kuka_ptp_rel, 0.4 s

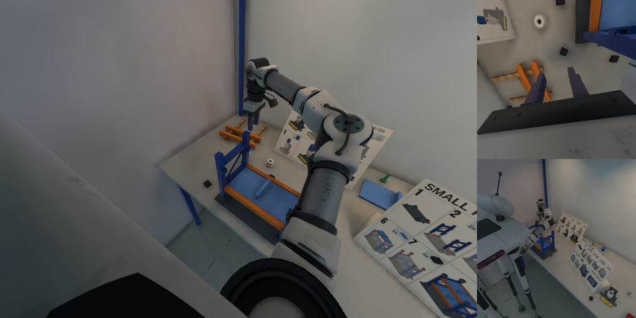R joints 6 106 -91 68 -75 94 153, 783 300 241, 0 1 -100, -100 1 0, 42. Torso joints 669. Base. Head 32 46. Camera 238 41 642, 59 36 -72, 52 -85 0

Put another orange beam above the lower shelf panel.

PTP_REL {A1 0.18, A2 0.05, A3 0.08, A4 0.21, A5 0.04, A6 -0.02, A7 0.05}
SET_base({forward 50.2, left 70.4, turn_left 0.00})
